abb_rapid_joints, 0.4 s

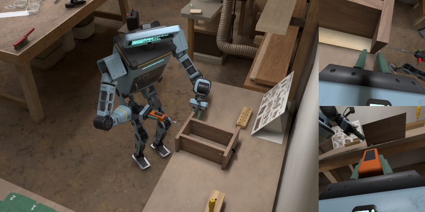R joints 63 38 -122 124 -79 -87 -75, 298 -76 794, 90 43 2, 43 -90 -1, 42. L joints 53 18 -26 113 47 -90 159, 504 78 841, 28 -54 -79, -90 -44 -2, 30. Torso joints 398. Base. Camera 1604 -898 2312, -62 40 -68, 58 81 -5
T_ROB_R: MoveAbsJ [62.7,38.1,-121.9,124.1,-78.7,-86.8,-75.1], vmax, fine, tool0;
T_ROB_R: g_MoveTo 41.8;
T_ROB_L: MoveAbsJ [52.6,18.0,-26.1,112.8,46.9,-89.9,158.8], vmax, fine, tool0;
T_ROB_L: g_MoveTo 29.8;
Set_torso [398.2];
Set_base [0.0,0.0,0.0];

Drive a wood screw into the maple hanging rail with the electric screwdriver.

T_ROB_R: MoveAbsJ [62.7,38.0,-121.9,124.0,-78.9,-86.8,-75.1], vmax, fine, tool0;
T_ROB_R: g_MoveTo 32.2;
T_ROB_L: MoveAbsJ [52.1,15.9,-28.3,109.4,45.1,-86.5,157.5], vmax, fine, tool0;
Set_base [0.1,0.0,0.0];
